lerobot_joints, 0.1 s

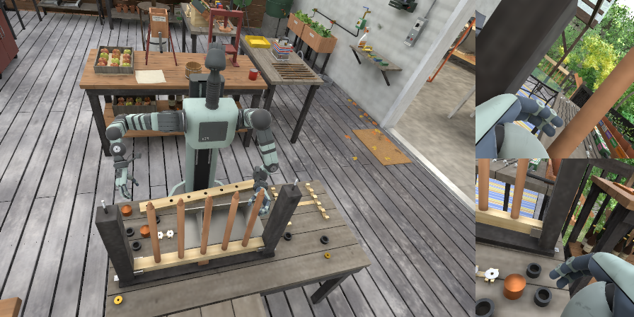R joints 123 136 77 137 68 4 -54, 300 -400 821, 20 45 -87, 91 -42 0, 65, tips 13 0 104, 20 78 105, 5 78 105, -8 34 55. L joints 131 -13 -14 116 -59 71 51, 589 84 975, 58 -81 0, -81 -58 -2, 42, tips 15 -13 104, 19 -68 105, 4 -67 105, -8 -35 51. Torso joints 610. Base. Camera 1131 -266 1814, -67 29 -68, 26 95 15
{"right_j1.pos": 122.9, "right_j2.pos": 135.5, "right_j3.pos": 76.6, "right_j4.pos": 137.1, "right_j5.pos": 68.0, "right_j6.pos": 3.7, "right_j7.pos": -54.2, "right_grip.pos": 81, "right_thumb_x.pos": 12.8, "right_thumb_y.pos": 0.4, "right_thumb_z.pos": 104.4, "right_index_x.pos": 20.1, "right_index_y.pos": 78.4, "right_index_z.pos": 105.5, "right_middle_x.pos": 4.8, "right_middle_y.pos": 77.9, "right_middle_z.pos": 105.3, "right_ring_x.pos": -8.2, "right_ring_y.pos": 33.8, "right_ring_z.pos": 55.0, "left_j1.pos": 130.8, "left_j2.pos": -12.9, "left_j3.pos": -13.8, "left_j4.pos": 116.3, "left_j5.pos": -59.3, "left_j6.pos": 71.4, "left_j7.pos": 51.0, "left_grip.pos": 52, "left_thumb_x.pos": 15.3, "left_thumb_y.pos": -12.7, "left_thumb_z.pos": 103.9, "left_index_x.pos": 19.3, "left_index_y.pos": -67.8, "left_index_z.pos": 105.1, "left_middle_x.pos": 3.6, "left_middle_y.pos": -67.5, "left_middle_z.pos": 105.1, "left_ring_x.pos": -8.4, "left_ring_y.pos": -35.1, "left_ring_z.pos": 50.6, "t1.pos": 610.4, "forward.pos": 0.0, "left.pos": 0.0, "turn_left.pos": 0.0}

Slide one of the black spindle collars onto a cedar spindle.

{"right_j1.pos": 123.0, "right_j2.pos": 135.6, "right_j3.pos": 76.5, "right_j4.pos": 137.2, "right_j5.pos": 68.0, "right_j6.pos": 3.8, "right_j7.pos": -54.3, "right_grip.pos": 81, "right_thumb_x.pos": 12.9, "right_thumb_y.pos": 0.7, "right_thumb_z.pos": 104.4, "right_index_x.pos": 20.0, "right_index_y.pos": 78.7, "right_index_z.pos": 105.4, "right_middle_x.pos": 4.8, "right_middle_y.pos": 78.1, "right_middle_z.pos": 105.3, "right_ring_x.pos": -8.2, "right_ring_y.pos": 33.8, "right_ring_z.pos": 55.1, "left_j1.pos": 131.1, "left_j2.pos": -15.7, "left_j3.pos": -21.8, "left_j4.pos": 124.8, "left_j5.pos": -77.8, "left_j6.pos": 70.4, "left_j7.pos": 37.7, "left_grip.pos": 75, "left_thumb_x.pos": 13.0, "left_thumb_y.pos": -2.7, "left_thumb_z.pos": 104.4, "left_index_x.pos": 19.8, "left_index_y.pos": -77.1, "left_index_z.pos": 105.6, "left_middle_x.pos": 5.1, "left_middle_y.pos": -76.4, "left_middle_z.pos": 105.1, "left_ring_x.pos": -8.4, "left_ring_y.pos": -34.1, "left_ring_z.pos": 54.5, "t1.pos": 610.8, "forward.pos": 0.0, "left.pos": 0.0, "turn_left.pos": 0.0}
